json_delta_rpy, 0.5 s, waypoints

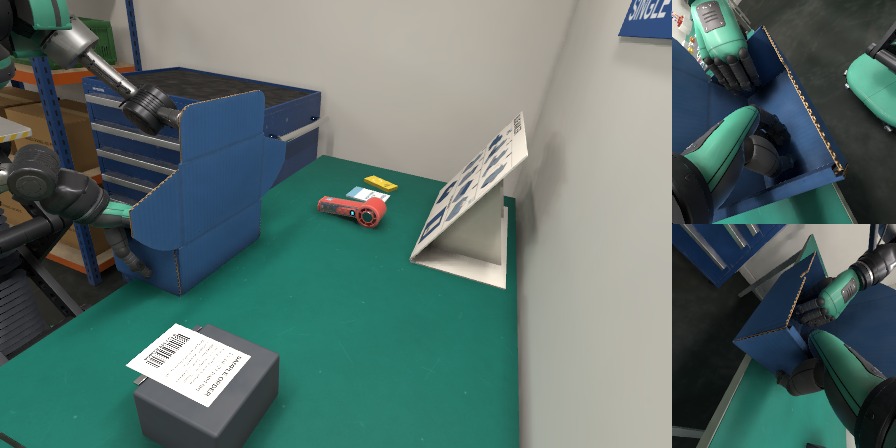R 524 -13 834, 36 -7 -93, 10 99 -3, 11, tips 15 41 122, 21 66 124, 4 69 123, -12 67 121, -27 86 110. L 520 166 820, 0 16 -99, -3 99 16, 22, tips 15 -29 124, 21 -65 125, 4 -65 125, -13 -66 122, -28 -68 109. Base. Camera 981 -408 1244, -28 83 -48, 92 37 9

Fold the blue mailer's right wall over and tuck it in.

{"right": {"position": {"x": 1.8, "y": -1.0, "z": -2.3}, "rotation": {"roll": -0.2, "pitch": 0.2, "yaw": 0.0}, "grip": 0.00, "thumb": {"thumb_x": 2.0, "thumb_y": 19.3, "thumb_z": -8.4}, "index": {"index_x": -0.4, "index_y": -16.3, "index_z": -5.0}, "middle": {"middle_x": 0.0, "middle_y": -0.6, "middle_z": -0.1}, "ring": {"ring_x": 0.1, "ring_y": -3.4, "ring_z": -1.0}, "little": {"little_x": 0.0, "little_y": -0.1, "little_z": 0.0}}, "left": {"position": {"x": -1.3, "y": 0.9, "z": -12.9}, "rotation": {"roll": 0.9, "pitch": 0.3, "yaw": 0.0}, "grip": 0.34, "thumb": {"thumb_x": 0.1, "thumb_y": 0.1, "thumb_z": 0.0}, "index": {"index_x": 0.0, "index_y": -20.0, "index_z": 3.0}, "middle": {"middle_x": 0.0, "middle_y": -0.1, "middle_z": 0.1}, "little": {"little_x": -0.1, "little_y": 0.1, "little_z": 0.0}}}
